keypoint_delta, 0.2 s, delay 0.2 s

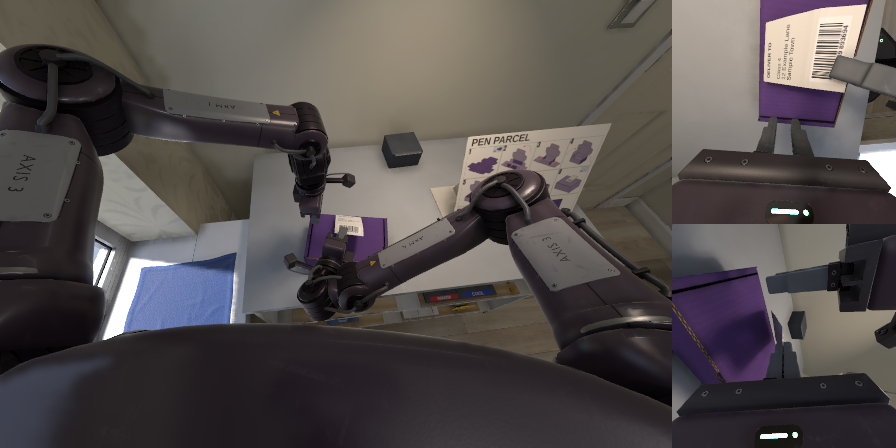R 18 551 307, 25 36 90, 10 -93 34, 0. L -56 562 367, 0 100 0, -7 0 -100, 20. Base. Camera 1476, 0 86 52, 100 0 0

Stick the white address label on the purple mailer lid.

R494504489502495502501504499 L500500500 B500500500
